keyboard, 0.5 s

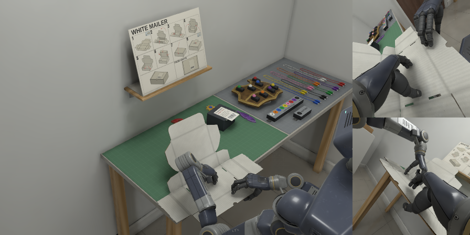R 280 1186 1093, -60 79 8, -79 -61 10, 53, tips 15 12 124, 23 80 126, 6 80 125, -10 40 66, -21 39 59. L 135 1174 1127, -1 100 2, -74 1 -67, 79, tips 15 1 125, 24 -93 125, 6 -93 125, -10 -40 66, -22 -39 60. Base. Camera 1952, 0 58 81, 100 -1 0

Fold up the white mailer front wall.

R> a17 r50 w20 k2 e5 l13 x13 thumb -1 2 1 L> x4 thumb 0 -1 0 index 0 0 1 middle 1 0 1
